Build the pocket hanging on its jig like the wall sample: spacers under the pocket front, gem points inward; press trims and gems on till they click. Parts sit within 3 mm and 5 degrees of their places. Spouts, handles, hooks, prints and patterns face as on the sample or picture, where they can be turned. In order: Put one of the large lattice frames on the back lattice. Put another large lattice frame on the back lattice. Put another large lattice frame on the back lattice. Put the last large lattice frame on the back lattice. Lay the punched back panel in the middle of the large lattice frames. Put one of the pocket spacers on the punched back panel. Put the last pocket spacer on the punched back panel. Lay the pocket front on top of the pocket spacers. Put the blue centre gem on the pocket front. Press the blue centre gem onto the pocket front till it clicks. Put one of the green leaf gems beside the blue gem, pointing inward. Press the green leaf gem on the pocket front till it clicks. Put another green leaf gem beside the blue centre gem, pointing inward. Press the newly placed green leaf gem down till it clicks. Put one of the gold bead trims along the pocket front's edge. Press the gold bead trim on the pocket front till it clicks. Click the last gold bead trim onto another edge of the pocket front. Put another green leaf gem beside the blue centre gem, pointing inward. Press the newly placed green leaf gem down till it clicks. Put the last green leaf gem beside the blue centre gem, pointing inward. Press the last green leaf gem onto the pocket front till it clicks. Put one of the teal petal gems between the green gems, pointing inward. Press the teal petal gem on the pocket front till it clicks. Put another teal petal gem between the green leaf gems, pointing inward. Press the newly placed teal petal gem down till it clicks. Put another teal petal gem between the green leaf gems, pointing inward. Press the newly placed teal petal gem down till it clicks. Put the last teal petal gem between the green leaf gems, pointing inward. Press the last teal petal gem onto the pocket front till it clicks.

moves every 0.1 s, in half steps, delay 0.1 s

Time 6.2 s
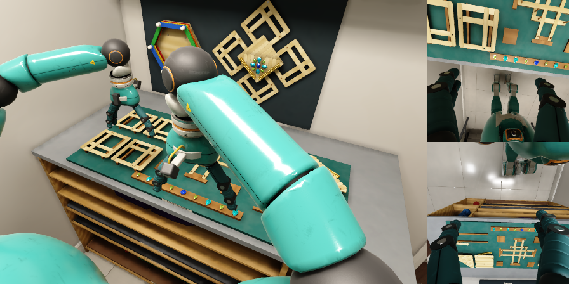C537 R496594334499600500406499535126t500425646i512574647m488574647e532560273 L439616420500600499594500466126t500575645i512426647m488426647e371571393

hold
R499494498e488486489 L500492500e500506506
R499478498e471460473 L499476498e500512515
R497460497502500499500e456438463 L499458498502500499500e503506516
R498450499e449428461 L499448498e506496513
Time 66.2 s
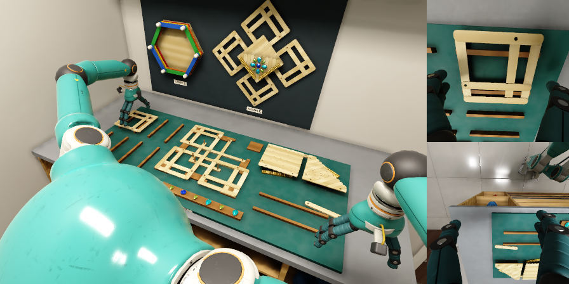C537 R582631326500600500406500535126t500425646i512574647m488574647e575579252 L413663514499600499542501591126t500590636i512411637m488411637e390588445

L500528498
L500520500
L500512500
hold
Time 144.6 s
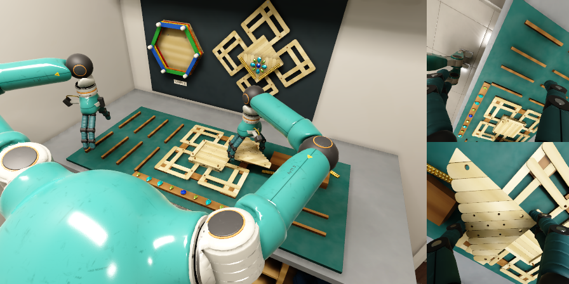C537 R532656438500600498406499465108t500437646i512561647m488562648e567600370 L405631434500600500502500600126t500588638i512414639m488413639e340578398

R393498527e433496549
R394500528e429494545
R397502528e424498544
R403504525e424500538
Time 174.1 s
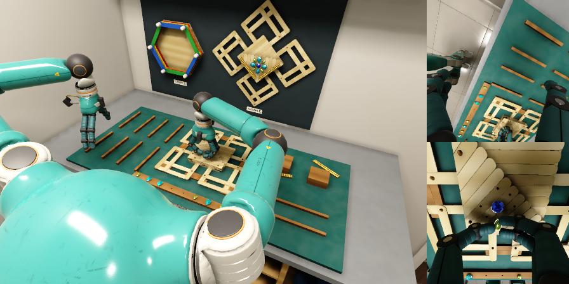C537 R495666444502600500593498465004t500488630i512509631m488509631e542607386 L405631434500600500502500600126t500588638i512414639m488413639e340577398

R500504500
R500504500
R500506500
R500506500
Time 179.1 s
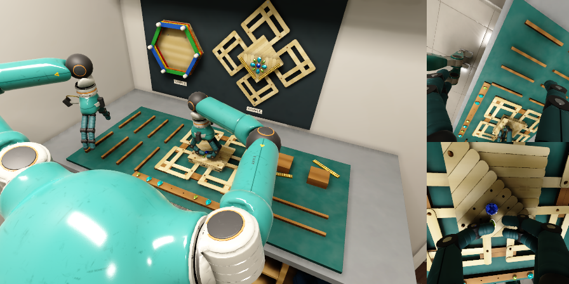C537 R498666444513599497593487465012t500485631i512514631m488514631e538606388 L405631433500600500502500600126t500588638i512414639m488413639e340577398

R498470493499470501500t500489504
R504466479500450503500t500501498
R511480455500432503500t500508494e558486475
R516496440500422503500t500509494e569492469
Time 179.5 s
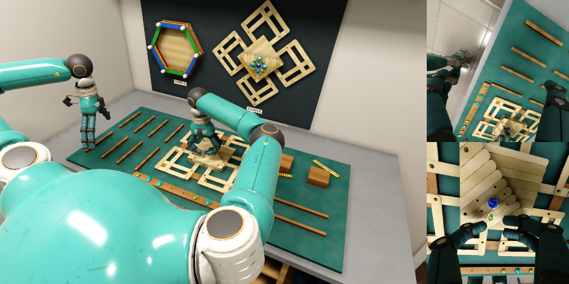C537 R498661442513599499598487485024t500474636i512515631m488515631e541603387 L405631434500600500502500600126t500588638i512414639m488413639e340577398

R516500440499418504500t500506496e566498467
R516504443497418503500t500503498e558502467 L500502500
R513500449497416503500e552500467
R512500450496416504500e543500470
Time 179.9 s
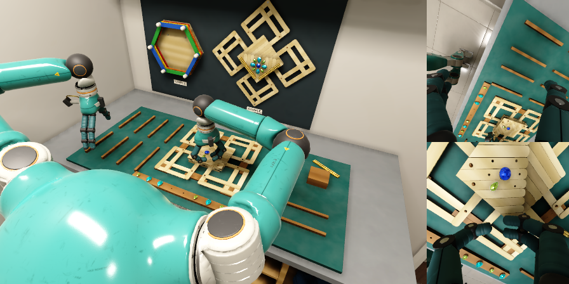C537 R501660430508600505589490544016t500482630i512516631m488515631e555602380 L405631434500600500502500600126t500588638i512414639m488413639e340577398

R512500450494416503500
R512500453496416501500
R512502453496418501500
R513500455496418501500
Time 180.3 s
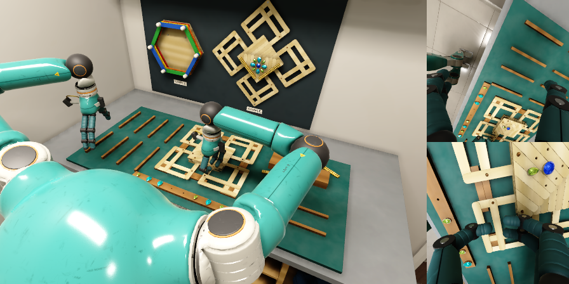C537 R504660419502600506545494589015t500483629i512516631m488515631e564602373 L405631433500600500502500600126t500588638i512414639m488413639e340577398

R512500453496416501500
R512502450496416499500e524494476
R512500450496416499500e524490476
R513500449496416499500e521492476
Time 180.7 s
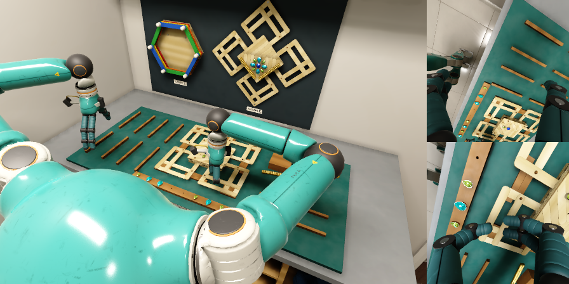C537 R506660410499600503492497600015t500483629i512516631m488515631e571602367 L405631433500600500502500600126t500588638i512414639m488413639e340577398

R513500446496416499500
R515500442497418497500
R516504438497420497500
R513510443497434497500
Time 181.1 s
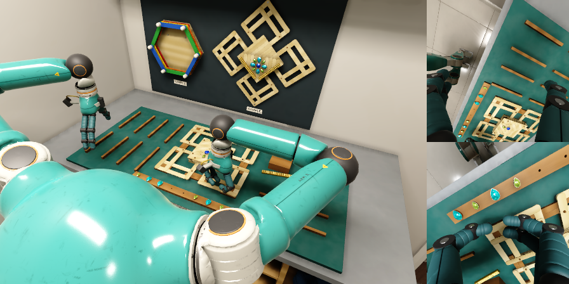C537 R509660396499600499429500571015t500483629i512516631m488515631e576601361 L405631434500600500502500600126t500588638i512414639m488413639e340577398

R511520455497454497500
R508528472499474499500
R504526487500490500500
R501520496
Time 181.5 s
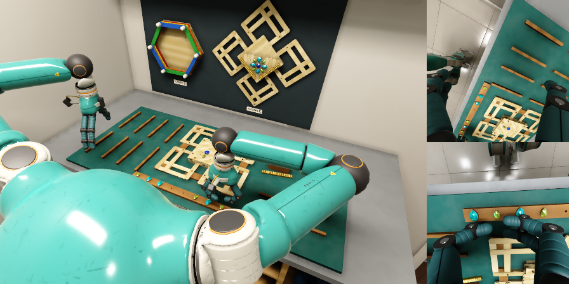C537 R512663387501600498408501540015t500483629i512516631m488515631e580603356 L405631433500600500502500600126t500588638i512414639m488413639e340577398

hold
R499502501500500500500
hold
R500500500
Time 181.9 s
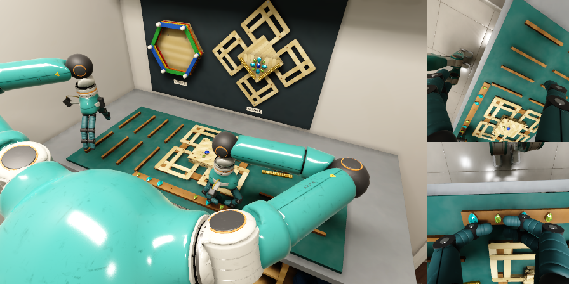C537 R512666386501600498408501539015t500483629i512516631m488515631e580604355 L405631434500600500502500600126t500588638i512414639m488413639e340577398

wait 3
R499506499
R499512496
R499518496
R500520497
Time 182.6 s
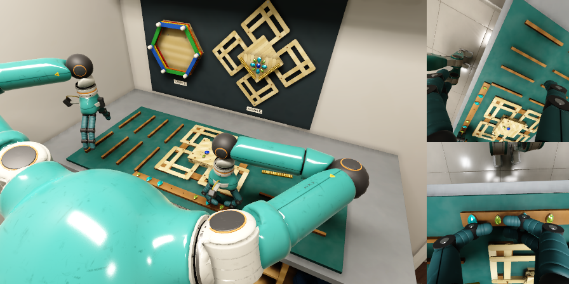C537 R512667386501600498408502539015t500483629i512516631m488515631e580605355 L405631434500600500502500600126t500588638i512414639m488413639e340577398

R499518499
R500514500
R500508500
hold
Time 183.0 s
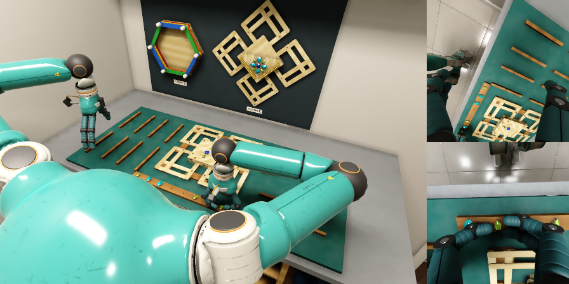C537 R512671385501600498408501539015t500483629i512516631m488515631e580607355 L405631434500600500502500600126t500588638i512414639m488413639e340577398

hold
Rt500504500i500495499m500495499
Rm500494499
Rt500504500i500495500
Rt500504500i500495500m500495500
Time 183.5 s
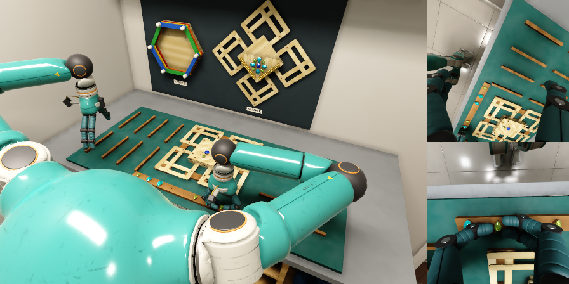C537 R512671385501600498408501539010t500486629i512513630m488512631e580608355 L405631434500600500502500600126t500588638i512414639m488413639e340577398

Ri500495500m500495500
Rt500499500i500495500m500501500
Ri500495500m500500499
Rt500502498i500500499m500498498
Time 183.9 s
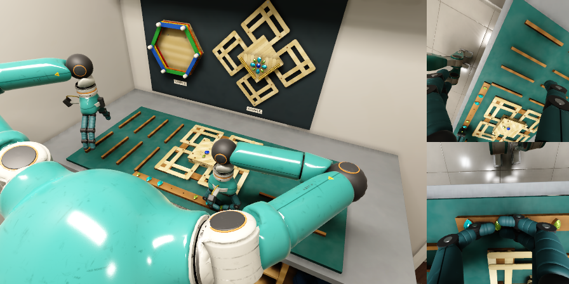C537 R512671385501600498408501539004t500487630i512508631m488509631e580607355 L405631433500600500502500600126t500588638i512414639m488413639e340577398

Rm500497499
Rt500503499i500501499
hold
Rm500496498
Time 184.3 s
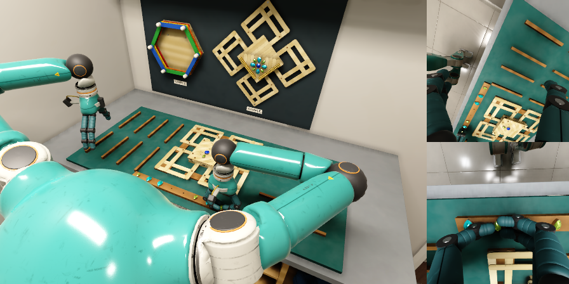C537 R512671385501600498408501539004t500487629i512507630m488510631e580608355 L405631434500600500502500600126t500588638i512414639m488413639e340577398

hold
hold
R500494500
R500488500
R500480500500498500500
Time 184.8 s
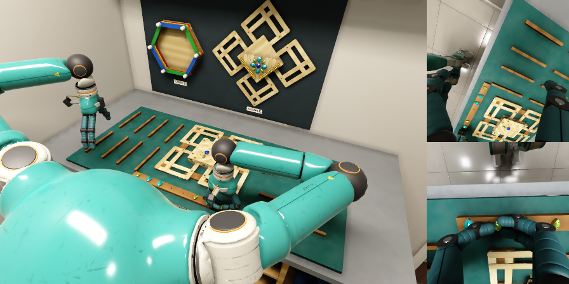C537 R512670385501600498408501539004t500487630i512507630m488510631e580607355 L405631434500600500502500600126t500588638i512414639m488413639e340577398

R500472500500494500500
R497456509500484500500e496468507
R492448526500472500500
R481462560500458500500
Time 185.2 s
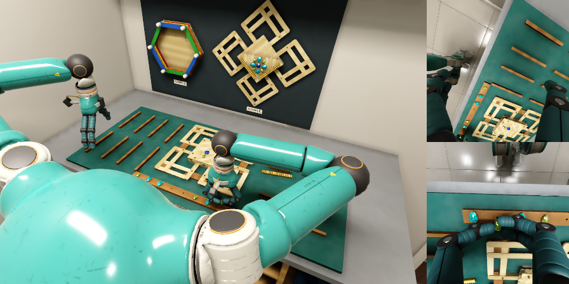C537 R511663387501600498405501531004t500487630i512507630m488510631e579603356 L405631433500600500502500600126t500588638i512414639m488413639e340577398

R473484591500444500500
R468496608500436500500
R468500611503430500500
R468500611503426500500
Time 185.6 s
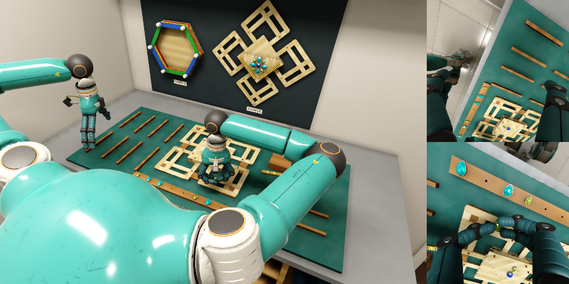C537 R505659406501600498401501489004t500487630i512507630m488510631e571602367 L405631434500600500502500600126t500588638i512414639m488413639e340577398

R469500612503426500500e432496556
R468498614503428500500
R469498612503432500500
R469500609503438500500
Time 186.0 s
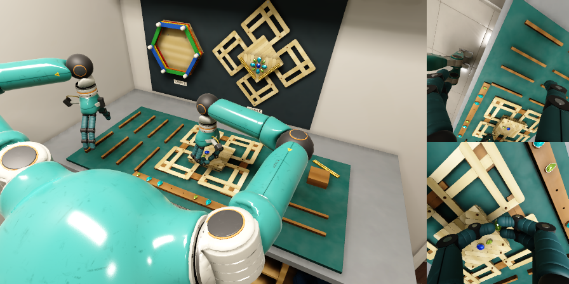C537 R499659427501600499417500444004t500487630i512507630m488510631e556602379 L405631433500600500502500600126t500588638i512414639m488413639e340577398

R470502605503448500500
R476510585504462499500
R484520562504476499500
R491526535503488500500
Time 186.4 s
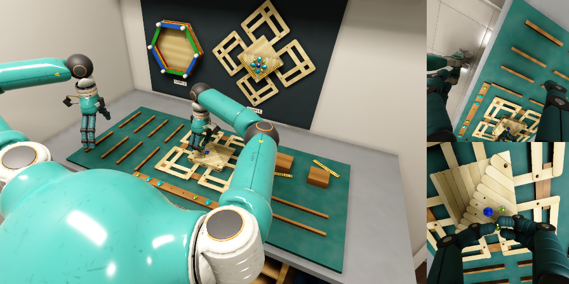C537 R493661450502600499446500416004t500487630i512507630m488510631e536602388 L405631434500600500502500600126t500588638i512414639m488413639e340577398

R497524514
hold
R500504500
hold
